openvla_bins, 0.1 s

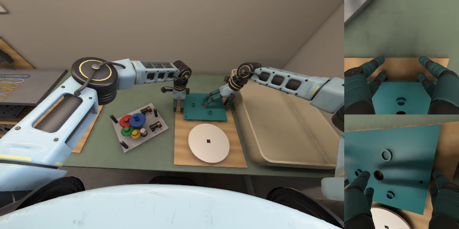R 245 -60 637, -29 51 81, 96 18 22, 112, tips 19 -66 131, 19 66 131, -19 66 131, -19 -66 131. L 36 -57 659, 0 55 84, 4 -84 55, 63, tips 19 40 131, 19 -39 131, -19 -40 131, -19 40 131. Base. Camera 1350, 0 -55 -84

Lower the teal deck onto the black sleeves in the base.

125 128 128 128 128 128 255 128 128 128 128 128 128 128 128 128 128 128 128 130 128 128 128 128 128 144 128 128 128 128 128 128 128 128 128 128 128 128 128 128 128
